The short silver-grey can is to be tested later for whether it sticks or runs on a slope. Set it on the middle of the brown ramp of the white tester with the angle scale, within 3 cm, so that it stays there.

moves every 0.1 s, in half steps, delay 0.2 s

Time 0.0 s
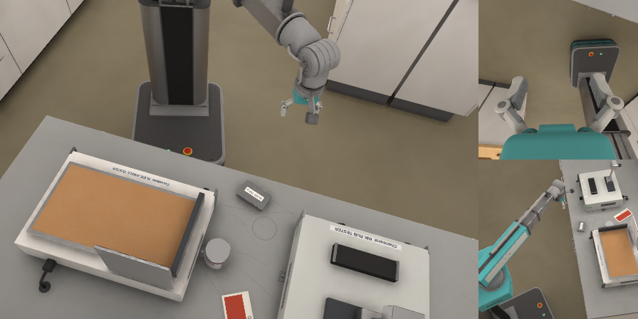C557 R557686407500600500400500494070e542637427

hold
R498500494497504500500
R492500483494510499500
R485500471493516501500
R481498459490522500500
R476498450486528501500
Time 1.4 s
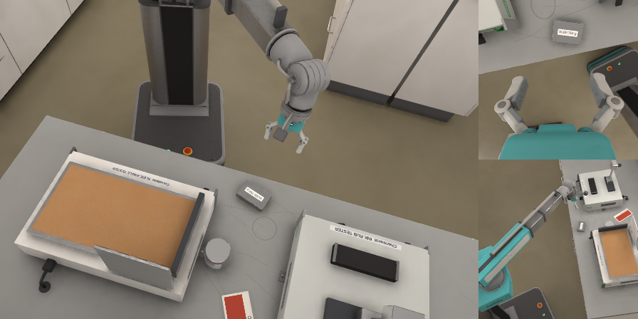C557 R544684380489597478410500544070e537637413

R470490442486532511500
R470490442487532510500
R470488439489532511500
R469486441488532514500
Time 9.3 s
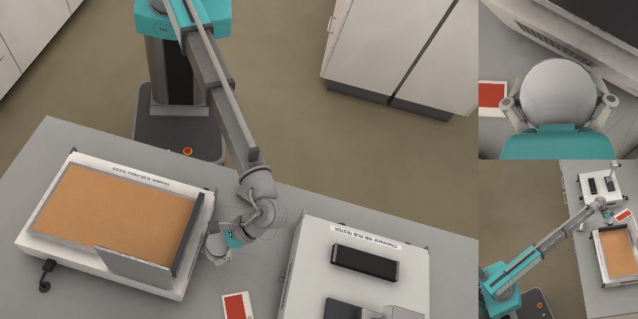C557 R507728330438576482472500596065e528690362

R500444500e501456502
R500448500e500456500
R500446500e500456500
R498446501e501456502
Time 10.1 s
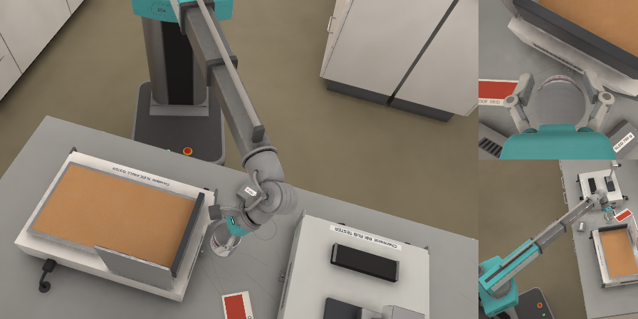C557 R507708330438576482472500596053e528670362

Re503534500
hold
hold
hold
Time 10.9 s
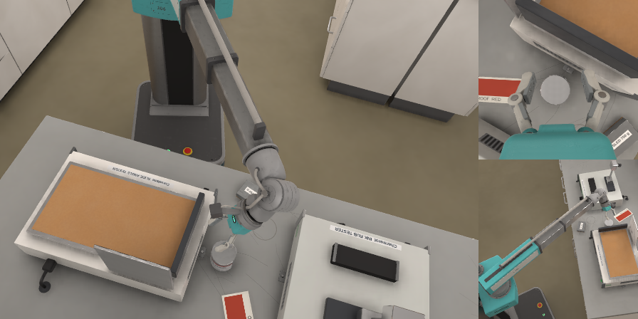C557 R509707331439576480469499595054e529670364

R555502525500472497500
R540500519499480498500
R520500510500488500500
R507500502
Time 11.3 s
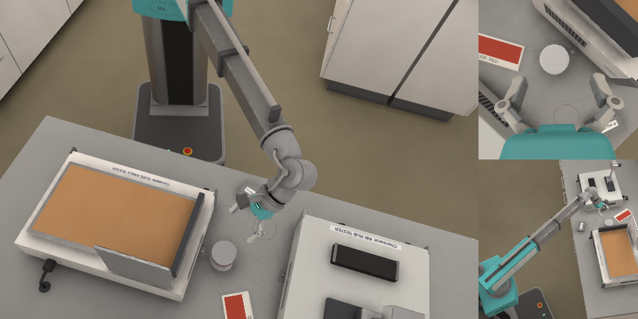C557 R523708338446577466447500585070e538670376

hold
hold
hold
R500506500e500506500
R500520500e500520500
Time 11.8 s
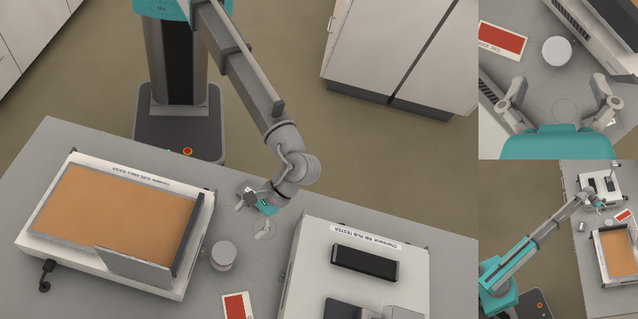C557 R525708339448577463443500582070e540670379

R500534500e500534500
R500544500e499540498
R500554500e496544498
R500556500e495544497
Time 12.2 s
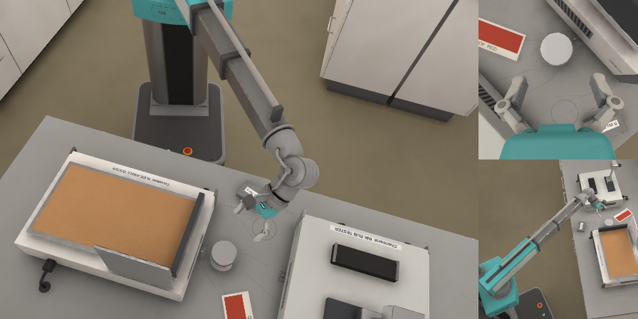C557 R526713339448577464443500582070e540674379

R500554500e498544497
R501554502e499544498
R501552502e500544500
R500550500e500544500
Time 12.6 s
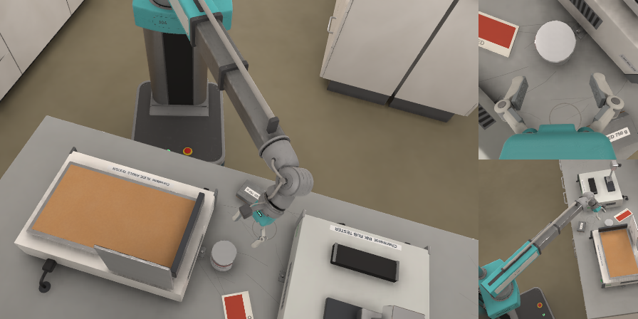C557 R526724339449578464443500582070e539684378

R500550500e499544498
R500552500e499544498
R500552500e499544498
R498548501e500544500
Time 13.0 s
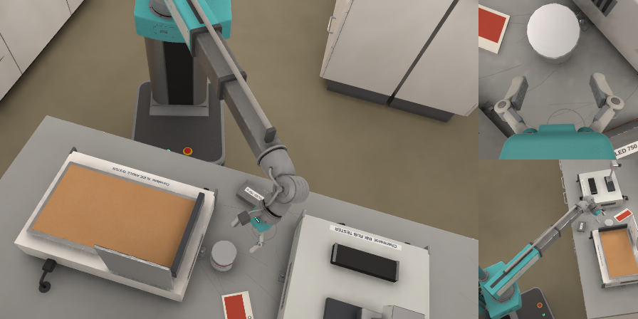C557 R526734339449578464443500582070e539694379

R498540501e502544503
R500526500e504530502
hold
hold
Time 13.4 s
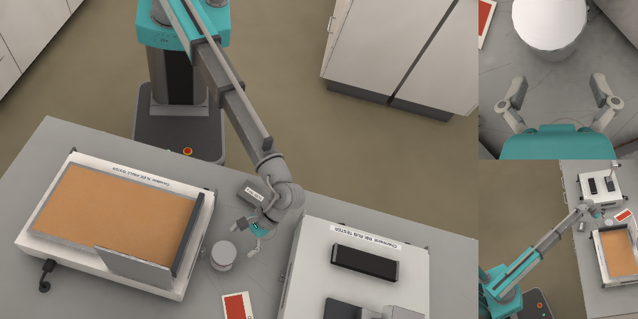C557 R525743339448577464443500582070e539704379

hold
hold
R499500498
R486500488
R474500477
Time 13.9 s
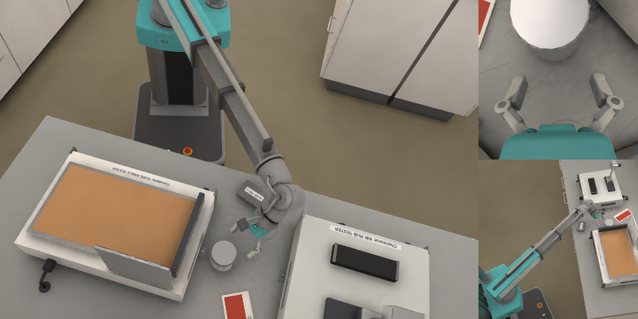C557 R525743339448577464443500582070e540705379

R463500468
R457500468
R459500471
R467500477
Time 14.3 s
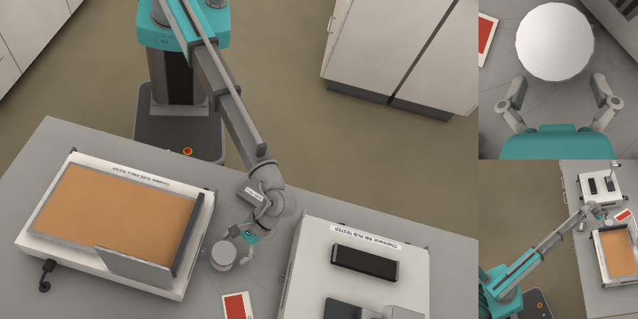C557 R519743333448577464443500582070e535705375

R475500484
R481500489500500500500
hold
hold
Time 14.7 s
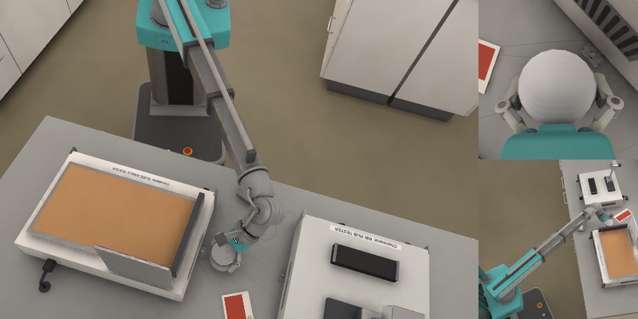C557 R513743329448577464443500582070e529705370

R500500500500500500483
hold
hold
hold
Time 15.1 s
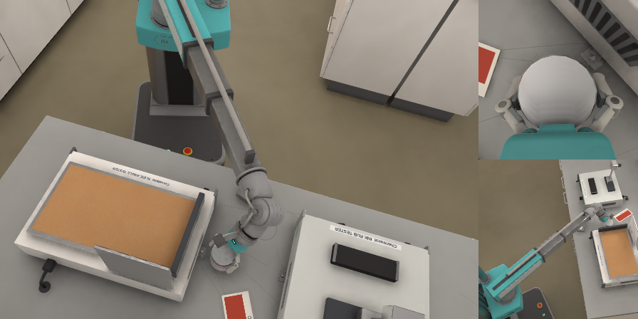C557 R512743328448577464443500582067e528705369

hold
hold
hold
hold
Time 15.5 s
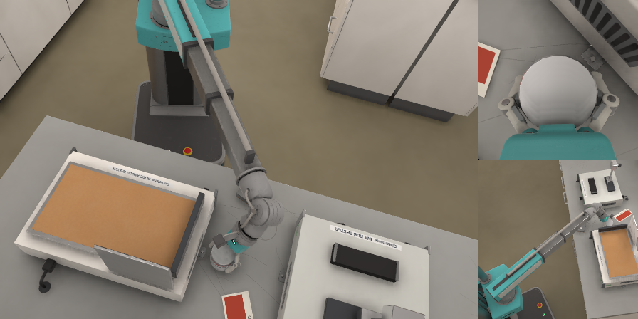C557 R512743328448577464443500582065e528705369

R500496500
R500488500e500490500
R500474500e500476500
R498462501e500464500
R501452502e502458503
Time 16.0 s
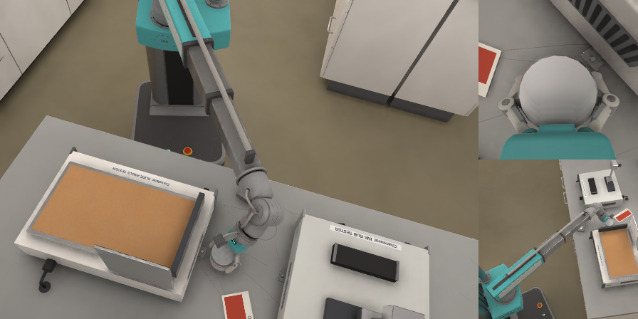C557 R512742328448577464443500582065e528704369

R501442502e505456503
R500440500e505456503
R500442500e502456503
R501446502e501456502
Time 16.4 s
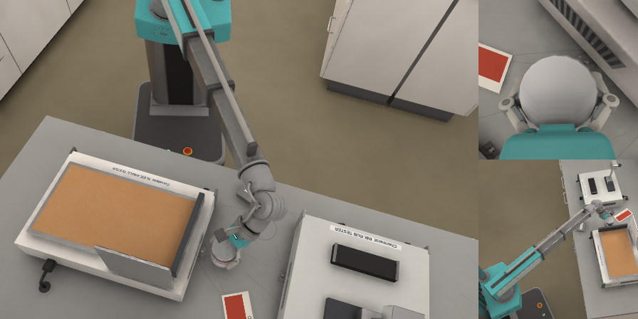C557 R512733328447576463443500582065e528696369

R501446502e501456502
R498446501e500456500
R500446500e500456500
R500446500e501456502
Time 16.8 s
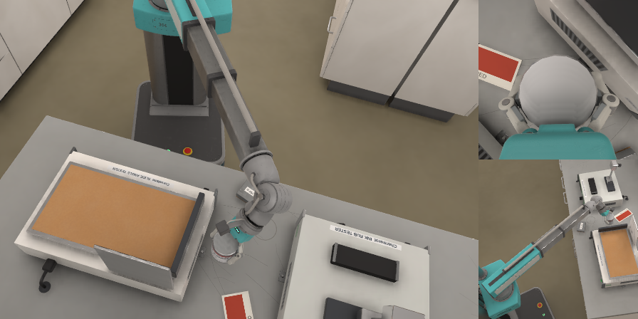C557 R512723328446576463443500582065e528686369

R501446502e501456502
R500448503e501456502
R498446501e501456502
R500450500e500456500
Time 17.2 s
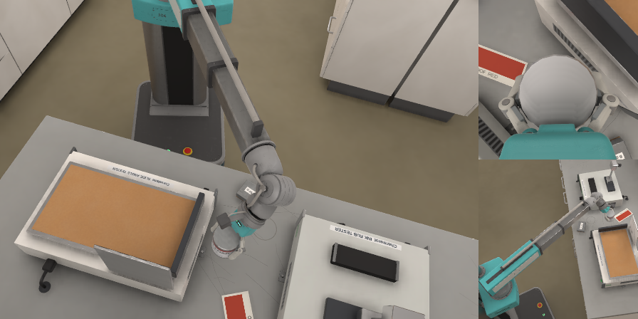C557 R512713328446576463443500582065e528676369

R500458500e498456497
R500472500e496470498
hold
hold
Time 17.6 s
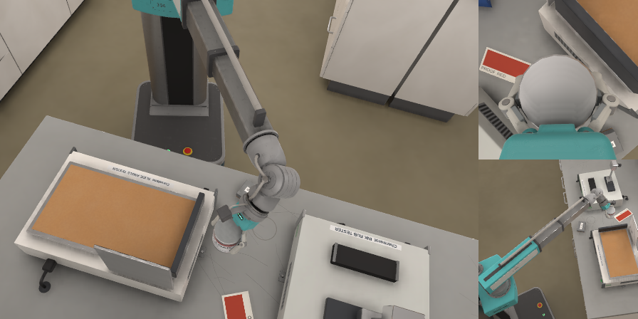C557 R512703328447577464443500582065e528666369

hold
R500498503
hold
R498498501
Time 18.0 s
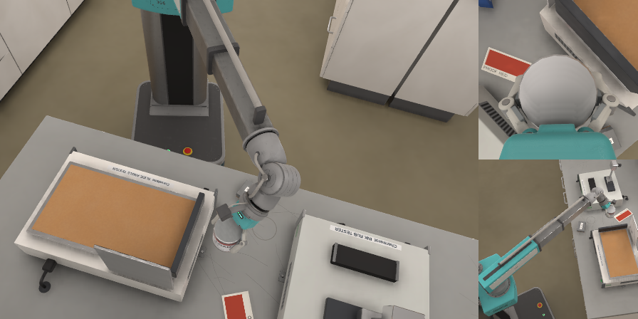C557 R512702328448577464443500582065e528664369

R484498505500494500500
R465498510500486500500
R445498517500480500500
R430498521500476500500
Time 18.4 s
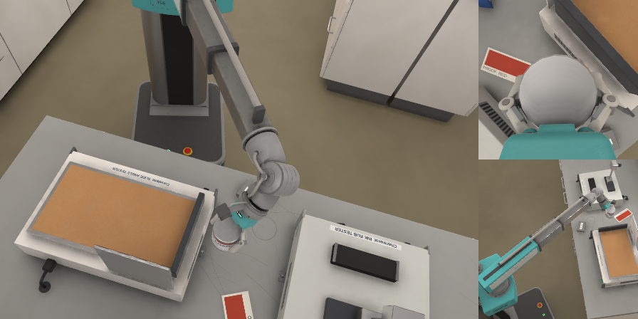C557 R511702329448577463442500581065e526664370

R418498526500470500500
R411498526500468500500
R408498526499466498500
R408498526500466500500
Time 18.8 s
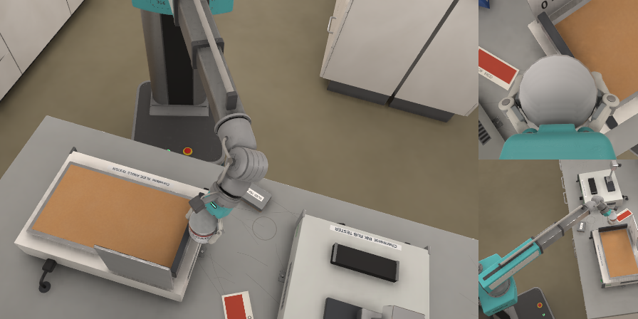C557 R496702333456577454428500569065e510664379

R408498529500466500500
R408498529500468500500
R407498527500468500500
R408498526500468500500
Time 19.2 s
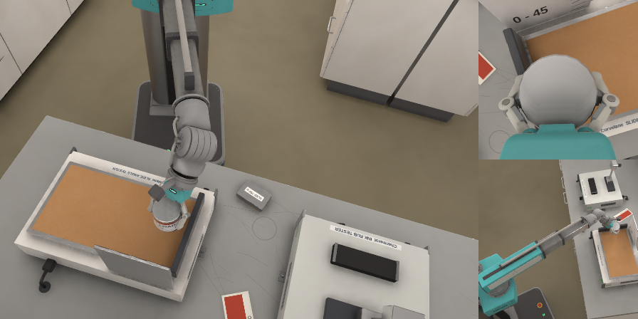C557 R476702338469577444412500548065e486664390

R414498527500470500500
R420498524500472500500
R432498520501476502500
R444500516501480502500
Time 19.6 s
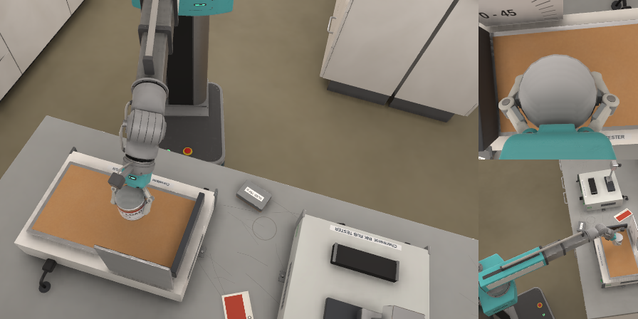C557 R456702344484577438403501526065e462664399

R459500512500486500500
R472500509500490500500
R487498505
hold
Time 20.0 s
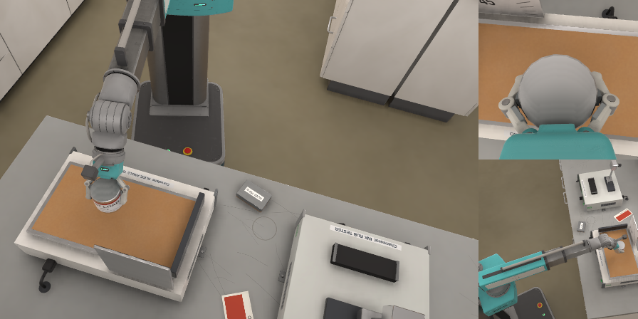C557 R443702347493577436401500511065e447664403

hold
R500500500
R500508500500500500500e500512500
R501526502e501528502
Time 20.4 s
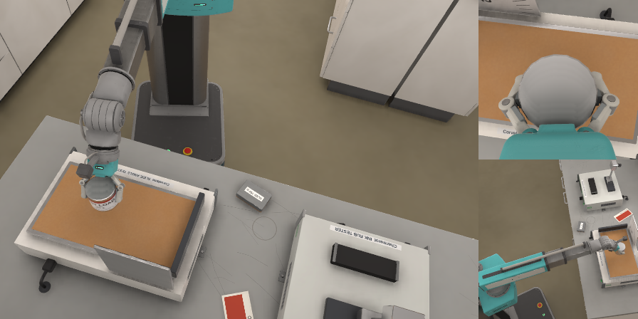C557 R441702348495577436400500509065e445664404

R501542502e500540500
R500550500e500544497
R500550500e500544497
R498544501e500544500
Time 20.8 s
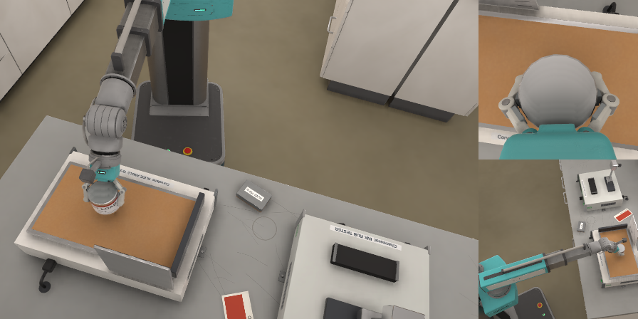C557 R441708348495577436400500509065e445669404

R500530503e500534503
R501512502e501516502
Re500502500
R500500500
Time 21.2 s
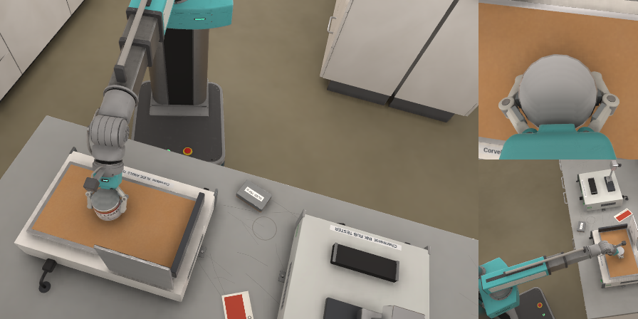C557 R441716348495576436400500509065e445679404

hold
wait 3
R500502500
R500506500
R500498500e500498500
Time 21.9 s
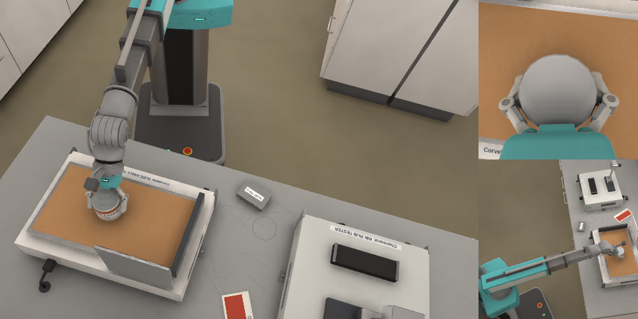C557 R441716348495577436400500509065e445679404

hold
hold
hold
hold
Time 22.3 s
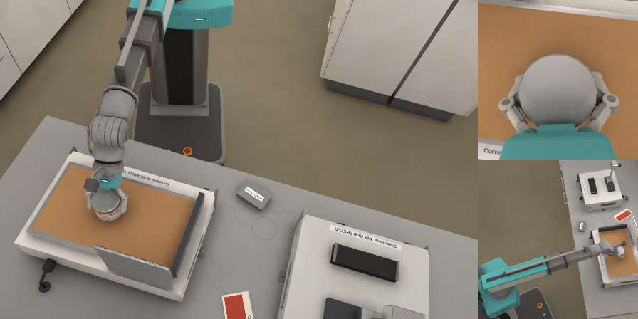C557 R441716347495577436400500509065e445678404

R500500500500500500510
hold
hold
hold
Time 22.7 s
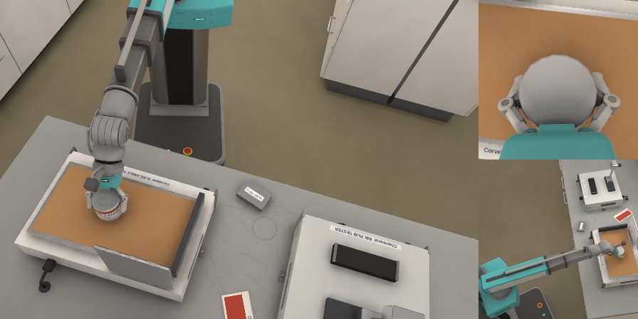C557 R441716348495577436400500509068e445679404

R501500507
R502498522497500500500
R504494540493500501500
R506490556491500502500
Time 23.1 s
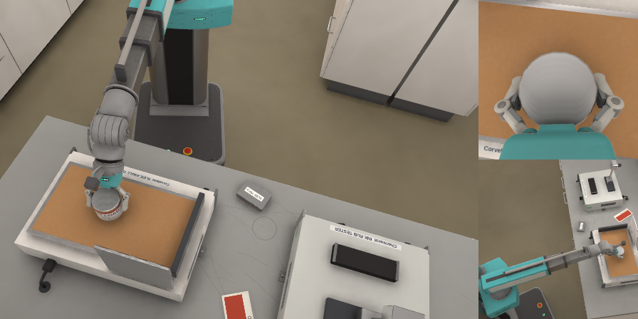C557 R441716349495577436400500509070e445678404

R507488568491500502500
R506486576490500500500
R505488572490500500500
R505490555493500501500
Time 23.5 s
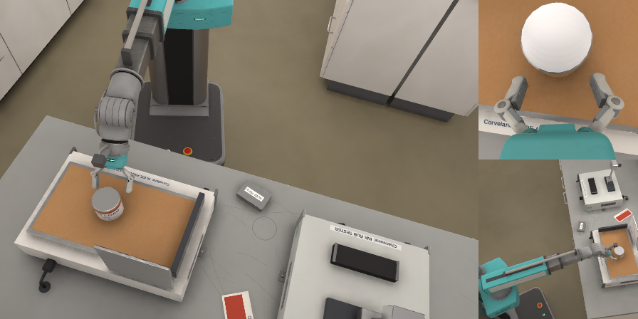C557 R442714362494572431400500509070e447679418

R504494535496500501500
R502496516497500500500
R500498503
hold
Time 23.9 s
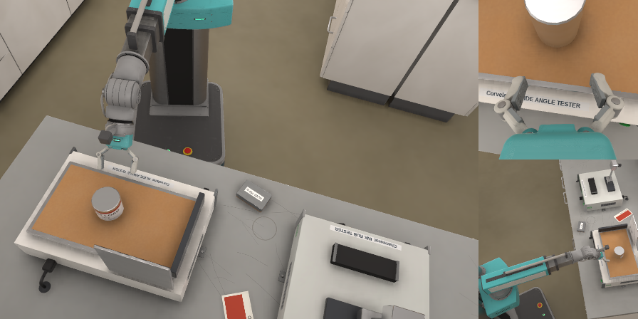C557 R443712373494569427400500509070e448679432

hold
hold
hold
hold
